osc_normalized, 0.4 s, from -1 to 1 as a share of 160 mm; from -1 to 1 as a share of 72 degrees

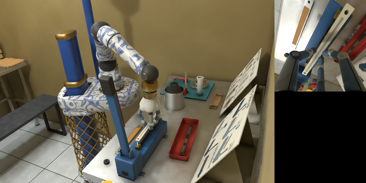R 343 -416 915, -7 1 -100, 94 -32 -7, 16, tips 0 -21 147, 10 9 144, -11 9 144. Base. Camera 476 -1286 1533, -17 88 -45, 98 15 -10

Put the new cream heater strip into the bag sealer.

[-0.022, 0.008, -0.051, 0.011, 0.016, -0.004, 0.98, 0.000, 0.000, 0.000, 0.000, 0.000, 0.000, 0.000, 0.000, 0.000, 0.000, 0.000, 0.000]
